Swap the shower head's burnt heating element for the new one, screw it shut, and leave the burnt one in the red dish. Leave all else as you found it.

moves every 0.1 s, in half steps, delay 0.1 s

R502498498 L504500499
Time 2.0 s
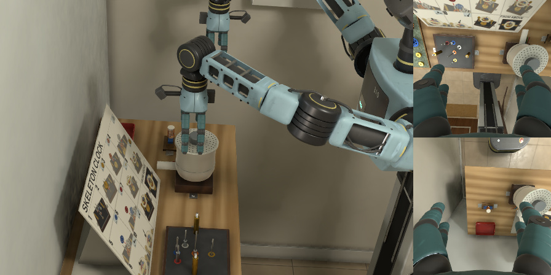C536 R523721660500600500503500400112t519434631i519566631m481566631r481434631e594668692 L507725564500600500497500600112t519566631i519434631m481434631r481566631e571683522

hold
L506498499 B501500500
L511498498 B503501499
L514498498 B505502499
L516500499 B506502499
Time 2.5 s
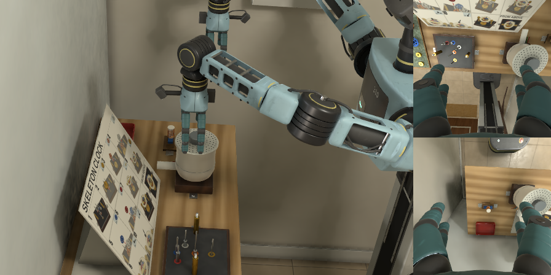C536 R523721660500600500503500400112t519434631i519566631m481566631r481434631e593668692 L507725564500600500497500600112t519566631i519434631m481434631r481566631e570683522

L518500499 B508502499
L524500502 B509503498
L528498503500498500500 B510504498
L532498502 B511504498
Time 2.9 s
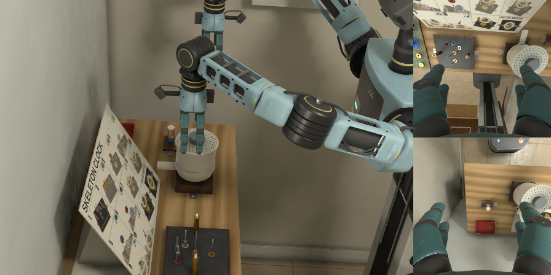C536 R519721660500600500503500400112t519434631i519566631m481566631r481434631e590668690 L507726564500600500497500600112t519566631i519434631m481434631r481566631e567682517

L534498502 B513504498
L536500502 B513504498
L538500505 B514504497
L540500503500498500500 B515504497
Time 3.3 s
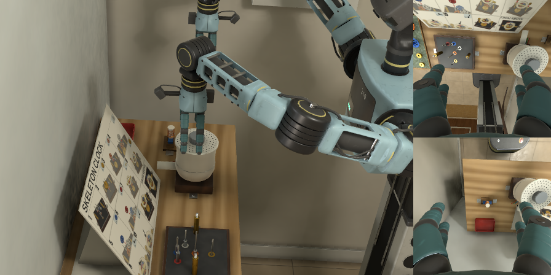C536 R515721658500600500502500400112t519434631i519566631m481566631r481434631e586668689 L506725564500600500497500600112t519566631i519434631m481434631r481566631e563681513

L542498505 B516505497
L542500505 B516505497
L544500504 B516505497
L544498504500498498500 B516505497
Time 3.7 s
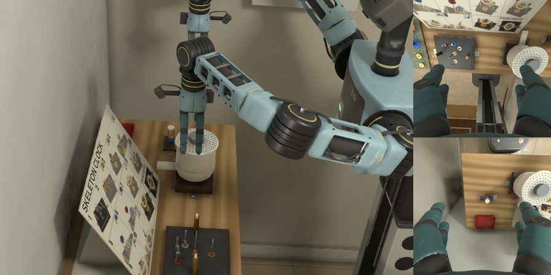C536 R508721657500600500501500400112t519434631i519566631m481566631r481434631e579668687 L506726564499600500497500600112t519566631i519434631m481434631r481566631e556680506

L546498506 B516506497
L544498506 B516506497
L544500506 B516505497
L542500503502498500500 B516504497
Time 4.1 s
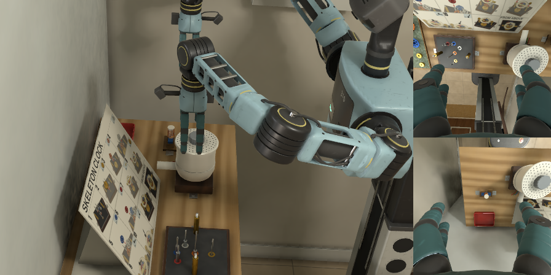C536 R503721656500600500500500400112t519434631i519566631m481566631r481434631e575668686 L507725564500600500497500600112t519566631i519434631m481434631r481566631e551680502

L540500505 B515504498
L540498505 B514505498
L538498505500498498500 B513505498
L536498502 B513504497
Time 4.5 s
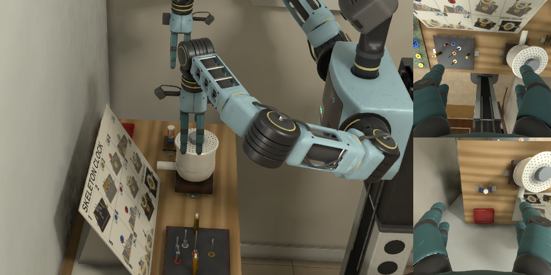C536 R496721655500600500500500400112t519434631i519566631m481566631r481434631e568668684 L507725564500600500497500600112t519566631i519434631m481434631r481566631e544679497

L532498502 B512503498
L528500503 B510503498
L524500504 B508503498
L524498502 B507503498
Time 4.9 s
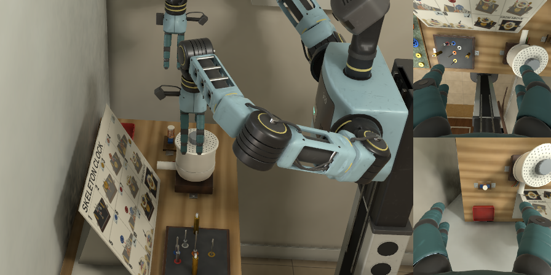C536 R492721655500600500499500400112t519434631i519566631m481566631r481434631e564668683 L507726564500600500497500600112t519566631i519434631m481434631r481566631e540679495

L522498502 B506502499
L516498499 B505501500
L510500500 B504501500
hold
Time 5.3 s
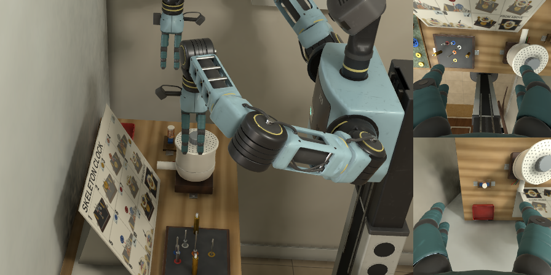C536 R491721654500600500499500400112t519434631i519566631m481566631r481434631e563668682 L507725564500600500497500600112t519566631i519434631m481434631r481566631e538678494

hold
hold
hold
R502504498 L502504498
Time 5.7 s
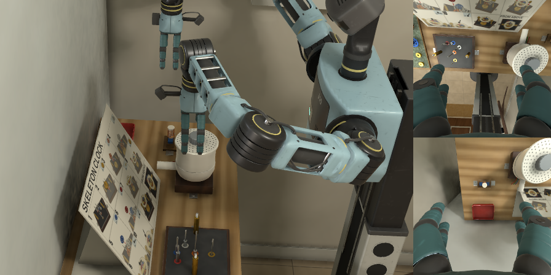C536 R490721654500600500499500400112t519434631i519566631m481566631r481434631e562668682 L507725564500600500497500600112t519566631i519434631m481434631r481566631e538678494

R500516498e494518497 L500516498e498518502
R500534498e496534497 L500534498e498536502
R502552498e496550497 L502552498e498552500
R504562499e496556499 L502562498e498558500
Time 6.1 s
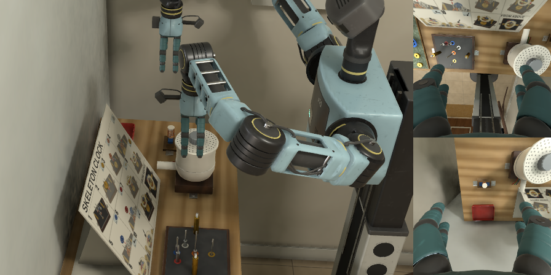C536 R490726654500600500499500400112t519434631i519566631m481566631r481434631e562673682 L507730564500600500497500600112t519566631i519434631m481434631r481566631e538683494

R504558499e496556499 L502560498e498556500
R504554499e496554497 L502554498e500554500
R502552498e496554497 L502552498e500554502
R502550498e496554497 L502550498e500554502
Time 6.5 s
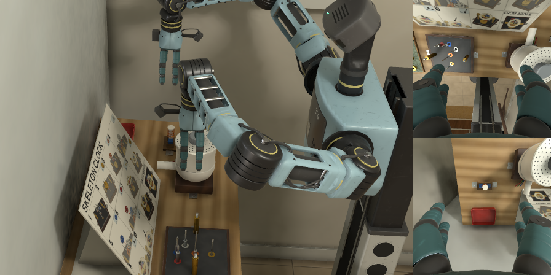C536 R490735654500600500499500400112t519434631i519566631m481566631r481434631e562680682 L507739564500600500497500600112t519566631i519434631m481434631r481566631e538690494

R502548498e496552497 L502548498e500554502
R502538498e497550495 L502540498e500550502
R502524498e497534495 Le502534502
hold
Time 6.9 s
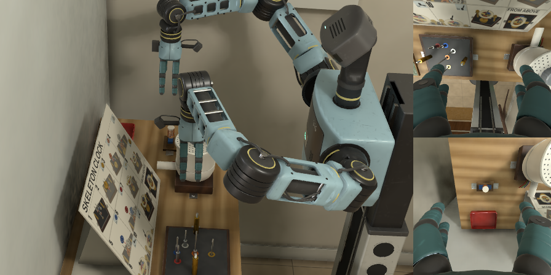C536 R490744654500600500499500400112t519434631i519566631m481566631r481434631e562690682 L507748564500600500497500600112t519566631i519434631m481434631r481566631e538700494

hold
hold
hold
hold
R495512493t500511500i500490500m500490500r500510500 L503498505500508500500t500489500i500511500m500511500r500489500
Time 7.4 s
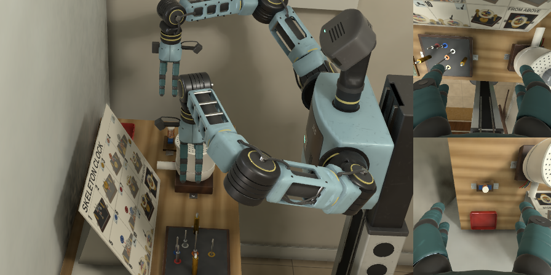C536 R490744654500600500499500400112t519434631i519566631m481566631r481434631e562691682 L507748564500600500497500600112t519566631i519434631m481434631r481566631e538701494

R488528490t500512500i500488500m500488500r500512500 L504496513500518500500t500488500i500512500m500512500r500488500
R478550484500502500500t500511500i500489500m500489500r500511500 L506492523500530500500t500489500i500511500m500511500r500489500
R473562483t500511499i500490499m500490499r500510499 L505490531500538500500t500489500i500511500m500511500r500489500
R474558483t500511500i500490500m500490500r500510500 L506488538500542500500t500489500i500511500m500511500r500489500
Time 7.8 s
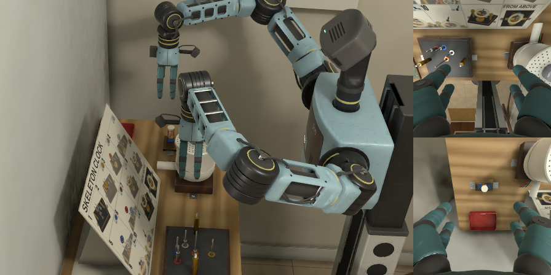C536 R488748653500600500499500400093t519446631i519555632m481555632r481445632e560691681 L507747566500600500506500600093t519554631i519445631m481445631r481555631e537701496

R480546486t500511500i500489500m500489500r500511500 L505486539502544500500t500489500i500511500m500511500r500489500
R490526490t500512500i500489500m500489500r500511500 L507486540502546500500t500489500i500511500m500511500r500489500
Rt500511500i500489500m500489500r500511500 L507486540502546500500t500489500i500511500m500511500r500489500
Rt500512500i500489500m500489500r500511500 L507490540500546502500t500490500i500511500m500511500r500489500
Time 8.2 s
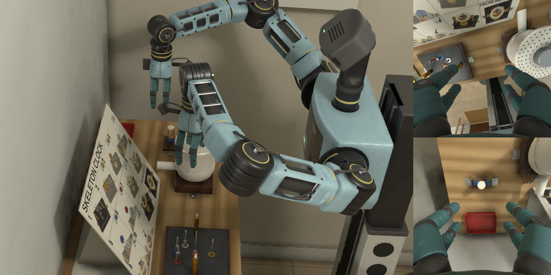C536 R484757651501600500498500400063t519462631i519541631m481541631r481459631e555694678 L508745573501600500534500594064t519539631i519459632m481459632r481541632e535701503

Rt500511500i500489500m500489500r500511500 L507492540500546502500t500495500i500504500m500504500r500496500
Rt500505500i500488500m500488500r500512500 L507496542500546500500t500497500i500505500m500505500r500495500
Rt500504500i500495500m500495500r500505500 L507498544502546500500t500496499i500505499m500505499r500495499
Ri500495500m500495500r500505500 L506502546502544500500t500490498i500515497m500515497r500485497
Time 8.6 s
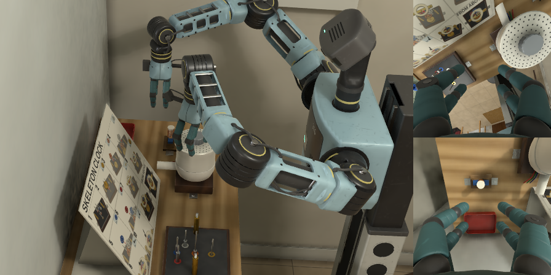C536 R484757650500600500498500400040t519473631i519529632m481529632r481471632e555694678 L509744581500600500558500581049t519531631i519467632m481467632r481534632e533701510

Rt500508499i500491498m500491498r500509498 L508504546502544500500t500501500i500501500m500501500r500499500
Rt500501499i500498499m500498499r500502499 L508506548502546500500
Rt500499500 L508506548500546500500t500505501m500495501r500505501
L508506548500546500500
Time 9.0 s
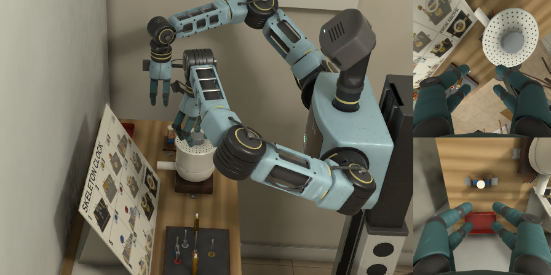C536 R484757650500600500498500400029t519478631i519523631m481523631r481477631e555694678 L509744588501600500575500566042t519529631i519471631m481471631r481529631e533702516

L506506548502546502500i500499500
L506506546502546502500
L508506546502546500500
L508506546500544500500
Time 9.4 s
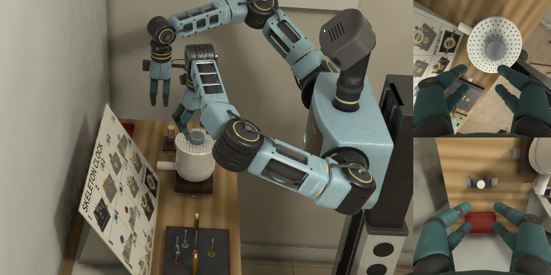C536 R484757650500600500498500400034t519475631i519525631m481525631r481475631e555694678 L510746598500600500592500540046t519531631i519469631m481470631r481530631e533704526

L508506546502542500500
L506504538502536500500
L505504527502528500500
L505502515500518500500
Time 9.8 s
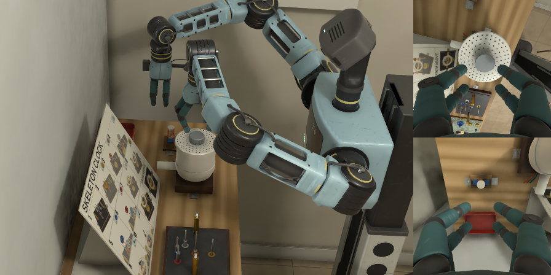C536 R484757651500600500498500400034t519475631i519526631m481526631r481474631e555694678 L511747605501600500598499519046t519531631i519469631m481469631r481531631e533705532

hold
hold
hold
hold
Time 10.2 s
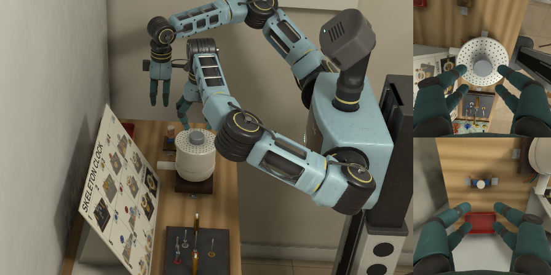C536 R484757650500600500498500400034t519475631i519526631m481526631r481474631e555694678 L511747607501600500599499511046t519531631i519469631m481469631r481531631e534705535

hold
L503498496
R505498497 L503498494
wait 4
L502504498500508502500t500497499i500505499m500505499r500495499
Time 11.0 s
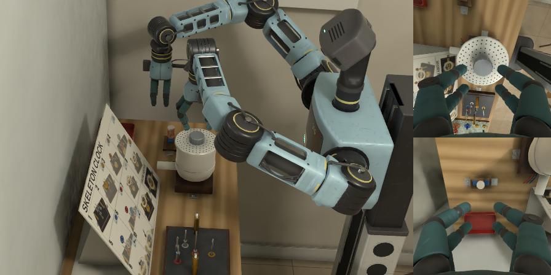C536 R484757650500600500498500400034t519475631i519526631m481526631r481474631e555693678 L511747606501600500599499511046t519531631i519469631m481469631r481531631e534705534

L504512499502516502500t500490498i500515497m500515497r500485497
L504520499502528500500t500495499i500507499m500507499r500493499
L504526501500536500500t500501501i500498501m500497501r500503501
L504530501500542500500
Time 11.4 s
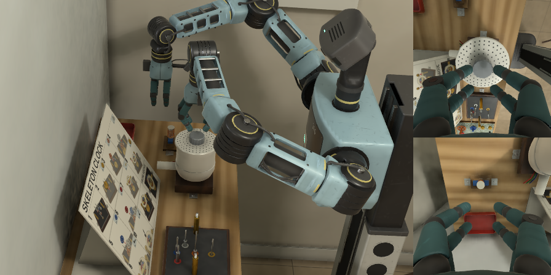C536 R484757650500600500498500400034t519475631i519526631m481526631r481474631e555693678 L512750607500600500600500498032t519525630i519477630m481477630r481523630e533707534

L504532501500544500500
R502498498 L504534499500544500500i500497500
L504534499500544500500
L502530498500536500500
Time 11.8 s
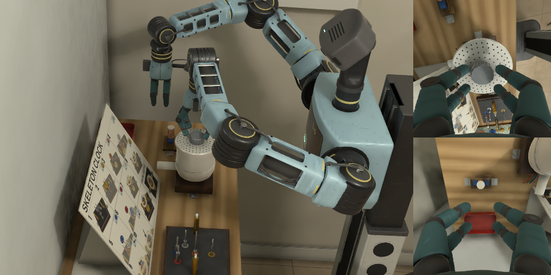C536 R484757650500600500498500400034t519475631i519526631m481526631r481474631e555693678 L512755607500600500597500476040t519528631i519472631m481472631r481528631e532709534

L502522498502528500500t500493500i500506500m500506500r500494500
L502514498t500488500i500512500m500512500r500488500
L503508496500508500500t500494500i500509500m500509500r500491500
Lt500492497i500512496m500513496r500487496
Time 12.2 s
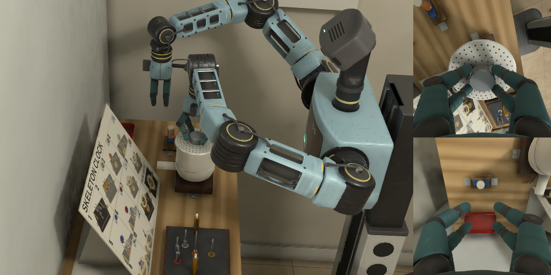C536 R484757650500600500498500400034t519475631i519526631m481526631r481474631e555693678 L512759607500600500592500461025t519520632i519479631m481478632r481523632e532712533

Lt500481491i500527486m500530485r500469485
Lt500471484i500541473m500543471r500456471
Lt500474485i500538476m500541473r500459473
Lt499472484i500540473m500543470r500457470
hold
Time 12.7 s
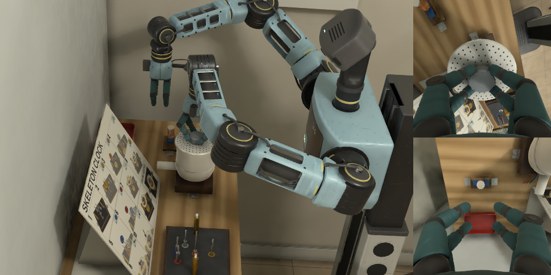C536 R484757650500600500498500400034t519475631i519526631m481526631r481474631e555694678 L512759607500600500591500460018t520517629i519483629m481481630r481519630e532712533

L502498498502474500500t499473485
L502498498502428500500
L502496498500388500500e504486501
L502496498500366500500
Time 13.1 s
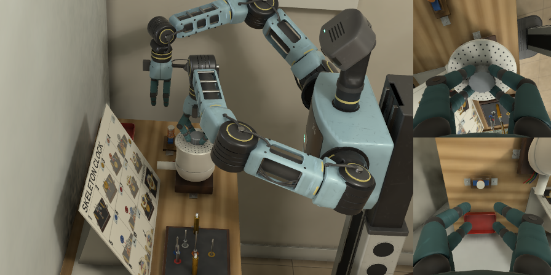C536 R484757650500600500498500400034t519475631i519526631m481526631r481474631e555693678 L512759607500600500598500480018t519517629i519483629m481481630r481519630e532712533

L502496498500358500500
L502496498502356500500t499476488i500536477m500540474r500460475
L502496498502356500500t499474485i500540472m500543469r500457470
L503496496500358500500
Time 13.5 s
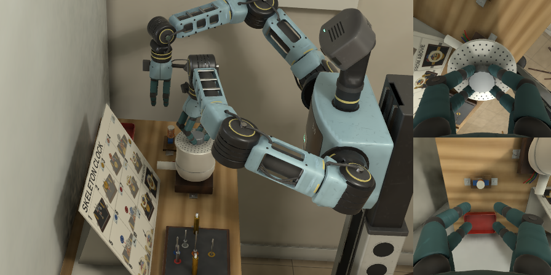C536 R484757650500600500498500400034t519475631i519526631m481526631r481474631e555693678 L512759607500600500581500558018t520517629i519483629m481481630r481519630e532709533

L502496498500358500500i500540473
L504496499500358500500e508480503
L504496499500358500500
L504496499500358500500
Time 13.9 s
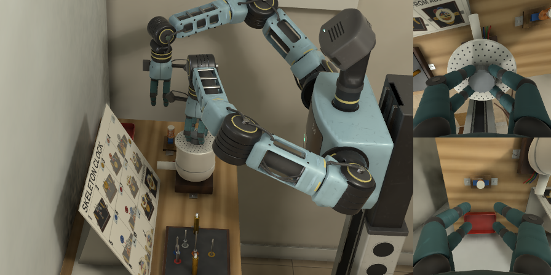C536 R484757650500600500498500400034t519475631i519526631m481526631r481474631e555693678 L512759607500600500501500600017t520516629i519483629m481481630r481519630e533705533

L504496499500358500500
L504496499500358502500
L504496499500358502500
L504496499500358500500
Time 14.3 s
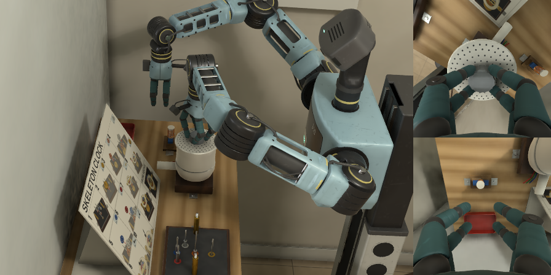C536 R484757650500600500498500400034t519475631i519526631m481526631r481474631e556693678 L512759607501600500434500575017t520516629i519483629m481481630r481519630e534703533

L504496501500358500500
L504496501500358500500
L504496501500358500500
L504496501500358500500
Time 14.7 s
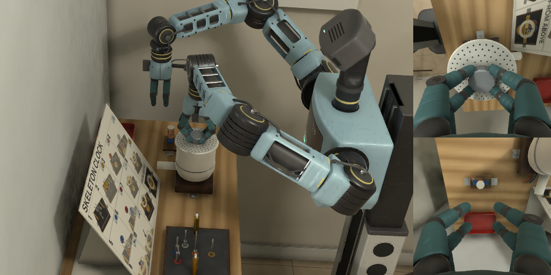C536 R484757650500600500498500400034t519475631i519526631m481526631r481474631e556693678 L512759607501600500400501492017t520516629i519483629m481481630r481519630e536699534

L502496500500358500500e514474511
L502496500498358500500
L502496500498358500500
L502496500500358500500
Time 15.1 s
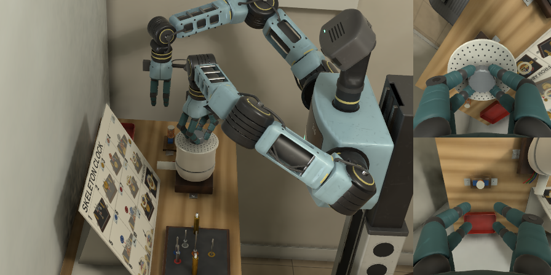C536 R484757650500600500498500400034t519475631i519526631m481526631r481474631e555693678 L512758607500600500431500428018t520517629i519483629m481481630r481519630e538696535

L502496500500382500500t499486494i501523489m501525488r501475488
L502496500500422500500t500499500i500499500m500499500r500499500
L502496500500460500500t500502500i500498500m500498500r500502500
R502498498 Lt500503500i500496500m500496500r500503500
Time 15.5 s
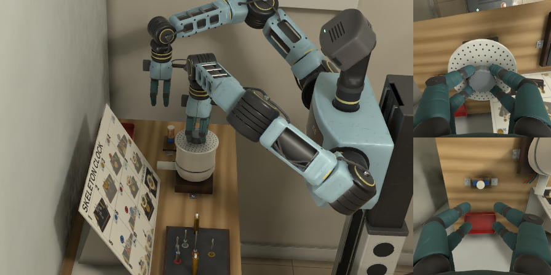C536 R484757650500600500498500400034t519475631i519526631m481526631r481474631e555693678 L512758607500600500489500401022t520519630i519481630m481479630r481522631e540692536

Lt499507500i500493500m500493500r500506500
Lt499508501i500491501m500492500r500506500
Lt499509501m500495500r500506500
Lt499504501i500496501r500502500
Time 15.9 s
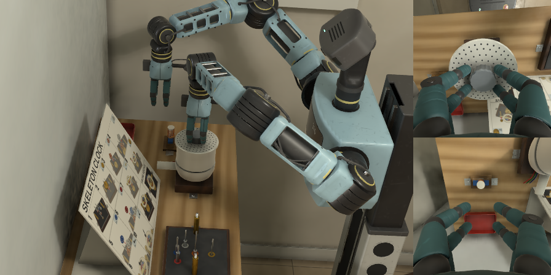C536 R484757650500600500498500400034t519475631i519526631m481526631r481474631e555693678 L512758607500600500491500400038t519528630i519473630m481472630r481528631e540692536

L503500496500508500500m500499501
L503500496500546500500
L503500496500588500500t500499500
L502500498500622500500
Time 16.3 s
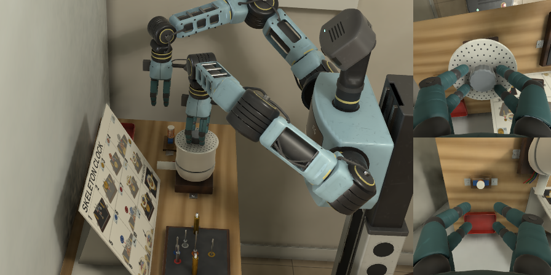C536 R484757650500600500498500400034t519475631i519526631m481526631r481474631e555693678 L512758607500600500477500403041t518529631i519471631m481471631r481529631e540692536

L502498498500634500500
L502498498500638500500
L503498496500638500500
L503500496502638500500
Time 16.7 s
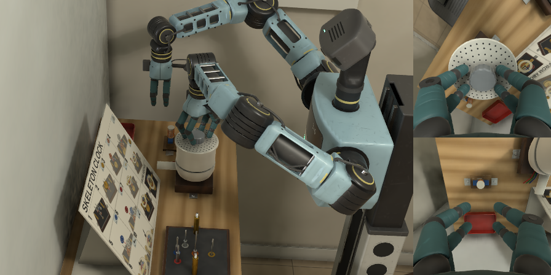C536 R484757650500600500498500400034t519475631i519526631m481526631r481474631e555693678 L512758607501600500411500455041t518528631i519471631m481471631r481529631e537697535

L503500496502638500500
L500500498502638502500
L502500498500638502500
L502498498500638502500
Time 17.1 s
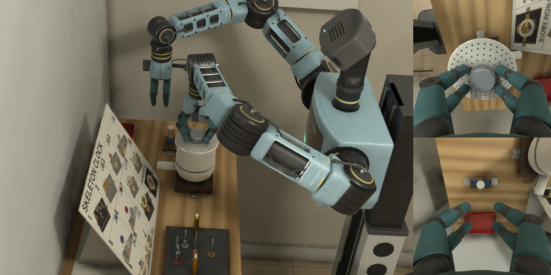C536 R484757650500600500498500400034t519475631i519526631m481526631r481474631e555693678 L512758607500600500403500524041t518528631i519471631m481471631r481529631e535700534

L502498498500638500500
L502498498500638500500
L503500496500640500500
L503500496502640500500
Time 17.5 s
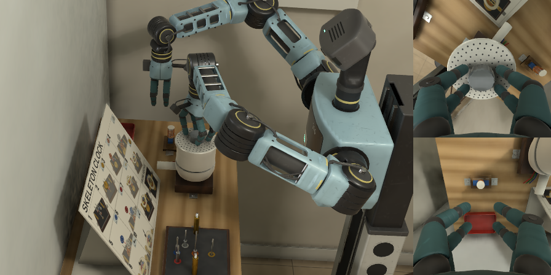C536 R484757650500600500498500400034t519475631i519526631m481526631r481474631e555693678 L512758607500600500459500591041t518528631i519471631m481471631r481529631e534705534

L503500496502638500500e496512499
L502498498502638500500
L502498498500638500500
L502498498500638500500
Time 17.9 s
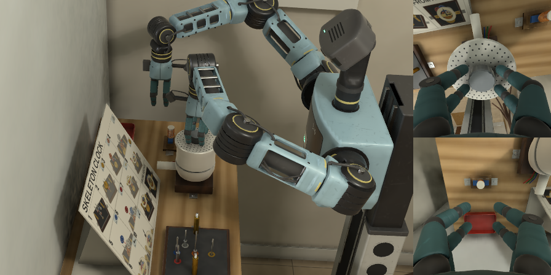C536 R484757650500600500498500400034t519475631i519526631m481526631r481474631e555694678 L512758607500600500529500596041t518528631i519471631m481471631r481529631e533706533

L503500496500632500500
L503500496502594500500
L502500498502550500500
hold
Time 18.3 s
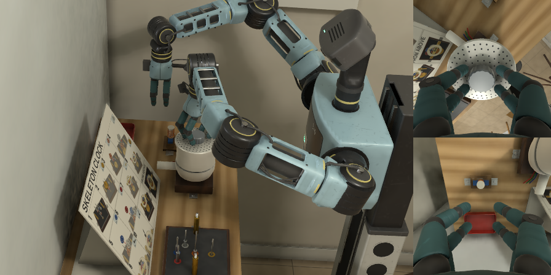C536 R484757650500600500498500400034t519475631i519526631m481526631r481474631e555694678 L512758607501600500584499554041t518528631i519471631m481471631r481529631e532709533

L502498498t500494500i500506500m500506500r500495500
Lt500488500i500512500m500513500r500489500
Lt500489500r500489500
Lt500497499i500506499m500507498r500494499
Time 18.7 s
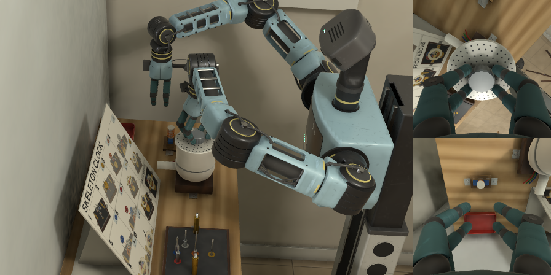C536 R484757650500600500498500400034t519475631i519526631m481526631r481474631e555694678 L512758607500600500585499553026t518521631i519478631m481477632r481522631e532709533

Lt500488495i500521491m500523490r500480492
Lt500476487i500537478m500539477r500463479
L502498498500492500500t500470483i500544469m500545468r500456470
L503496496500454500500t500472484i500542471
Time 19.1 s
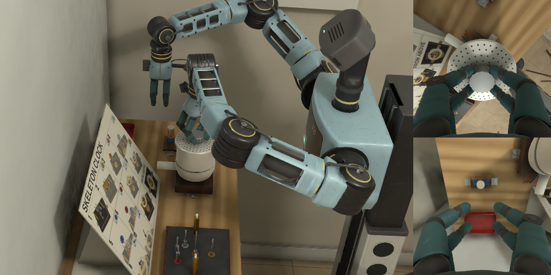C536 R484757650500600500498500400034t519475631i519526631m481526631r481474631e555694678 L512758607501600500585499553020t519518629i519482630m481480631r481520630e532709533

L505496497500410500500
L504496499500376502500t499474486
L504496499500362502500
L504494499500360502500
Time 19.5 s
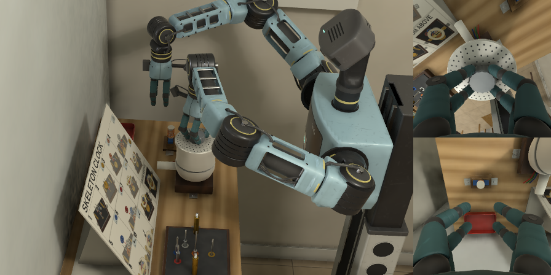C536 R484757650500600500498500400034t519475631i519526631m481526631r481474631e556694678 L512758607501600500548500588017t520516628i519482630m481481630r481520630e533708533

L504494499500358500500
L504494499500358500500
L504494499502358502500e508476501
L504494499500358502500
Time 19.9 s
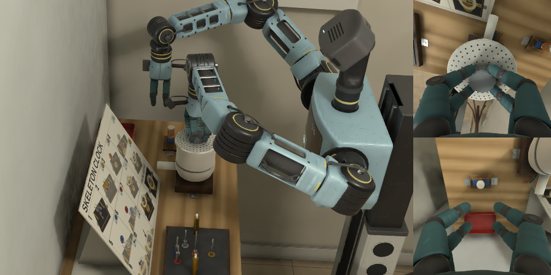C536 R484757650500600500498500400034t519475631i519526631m481526631r481474631e556694678 L512758607501600500458500591017t520516628i519482630m481481630r481520630e534704533

L504494499500358502500
L504494501500358500500
L504494501500358500500
L504494501500358500500
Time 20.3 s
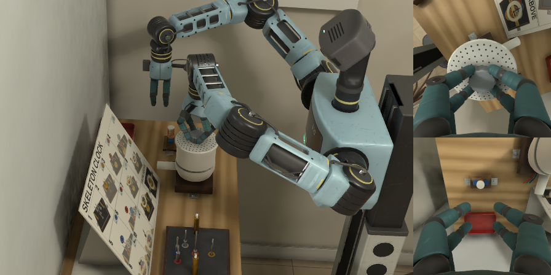C536 R484757650500600500498500400034t519475631i519526631m481526631r481474631e556694678 L512758607500600501405500530017t520516628i519482630m481481630r481520630e535701533

L504494501498358500500
L504494501498358500500
L502494500498358500500
L502494500500358500500
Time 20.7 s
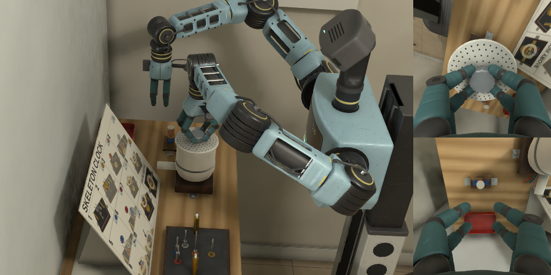C536 R484757650500600500498500400034t519475631i519526631m481526631r481474631e556694678 L512758607500600500409500459017t520516628i519482630m481481630r481520630e537698534

L502494500500358500500
L502494500500358500500e520472516
L502494500500366498500t499475486i500540472m500542470r500458471
L502494500500400498500t499483492i500531482m500533481r500467482
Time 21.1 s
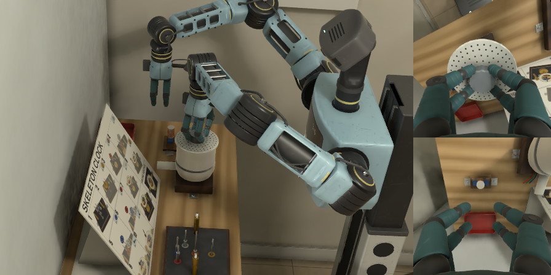C536 R484757650500600500498500400034t519475631i519526631m481526631r481474631e555694678 L512758607500600500468500405017t520516628i519483630m481481630r481520630e539694535

L500496500500442498500t499499500i500509497m500511496r500489496
L500496498500476500500t499511502i500491501m500493500r500506500
L500496498t499512503i500488502m500490501r500508501
Lt499512502i500487501m500489501r500508501
